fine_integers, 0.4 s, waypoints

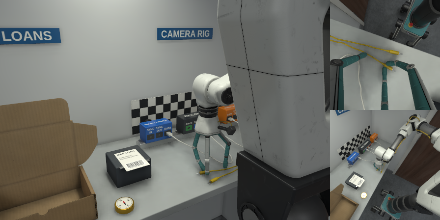R 407 -165 14, -1 -5 -100, 12 99 -5, 47, tips 0 -69 199, 9 4 201, -10 4 200. Base. Camera -178 280 481, 85 -41 -33, -43 -90 1
40729,-16522,1446,-1816,-31319,845,4734,0,-6945,19946,950,440,20058,-954,386,20048,0,0,0

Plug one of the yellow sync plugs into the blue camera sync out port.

40744,-16589,1425,-1818,-31318,858,4585,0,-6950,19942,-998,-194,19363,1012,-15,19345,-1,29,1
